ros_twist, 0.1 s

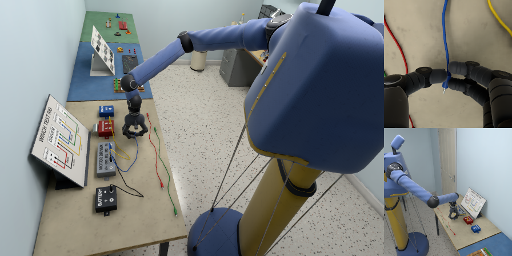R 715 -218 32, 2 -6 -100, 95 32 0, 0, tips 0 -13 158, 15 9 160, -15 11 160. Base. Camera 407 807 1017, -1 -77 -64, -99 -9 13

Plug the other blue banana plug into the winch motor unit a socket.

twist: {linear: {x: 0.003, y: -0.007, z: 0.101}, angular: {x: 0.57, y: -0.05, z: -0.26}}
gripper: {position: 0.000}
thumb: {thumb_x: 0.000, thumb_y: 0.000, thumb_z: 0.000}
index: {index_x: 0.000, index_y: 0.000, index_z: 0.000}
middle: {middle_x: 0.000, middle_y: 0.000, middle_z: 0.000}
cmd_vel: {linear: {x: 0.000, y: 0.000}, angular: {z: 0.00}}
